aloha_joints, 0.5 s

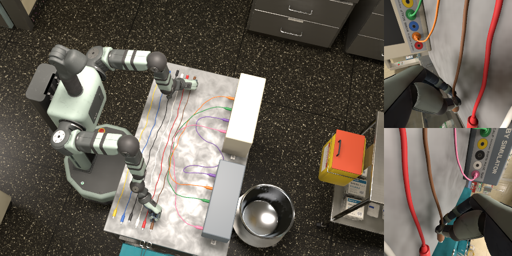R joints 112 -6 -9 110 34 36 0, 500 -388 20, 3 -70 -71, 100 3 1, 0, tips 12 32 105, 13 47 106, 6 37 59, -8 34 52. L joints 113 2 1 110 43 37 -5, 496 382 20, 0 71 -70, -100 2 1, 0, tips 13 -31 105, 14 -47 106, 6 -37 59, -8 -35 51. Torso joints 750. Base. Camera 720 -692 2026, -7 37 -92, 97 25 2
[1.968, 0.038, 0.010, 1.919, 0.757, 0.639, -0.092, 0.00, 0.013, -0.031, 0.105, 0.014, -0.047, 0.106, 0.006, -0.037, 0.059, -0.008, -0.035, 0.051, 1.950, -0.102, -0.159, 1.927, 0.588, 0.631, -0.005, 0.00, 0.012, 0.032, 0.105, 0.013, 0.047, 0.106, 0.006, 0.037, 0.059, -0.008, 0.034, 0.052, 0.750, 0.000, 0.000, 0.000]

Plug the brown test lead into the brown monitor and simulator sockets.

[2.183, -0.018, -0.036, 2.067, 0.336, 0.793, -0.580, 0.00, 0.014, -0.035, 0.104, 0.014, -0.043, 0.105, 0.006, -0.037, 0.059, -0.008, -0.035, 0.051, 2.135, -0.140, -0.300, 2.036, 0.035, 0.782, -0.614, 0.01, 0.013, 0.037, 0.103, 0.014, 0.040, 0.104, 0.006, 0.037, 0.059, -0.008, 0.034, 0.052, 0.750, 0.000, 0.000, 0.000]
